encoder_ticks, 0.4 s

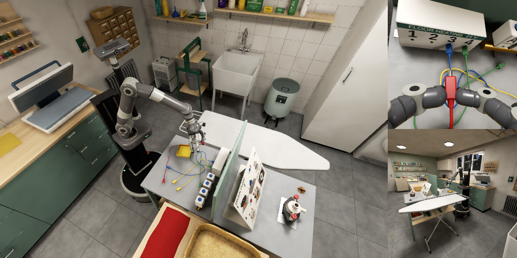R joints -44 18 -4 108 -64 44 138, 620 291 1047, 65 -12 -75, 20 -93 31, 8, tips 0 -18 158, 30 108 170, 0 13 160, -30 96 176. Torso joints 709. Base. Camera 1153 -302 2134, -47 46 -75, 73 68 -4
1547,2252,1999,3272,1324,2551,3622,8,0,-18,158,30,108,170,0,13,160,-30,96,176,709,0,0,2048

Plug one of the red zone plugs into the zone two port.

1465,2471,1949,3161,1090,2697,3712,0,0,-5,150,30,98,175,0,-9,146,-30,94,176,709,0,0,2048
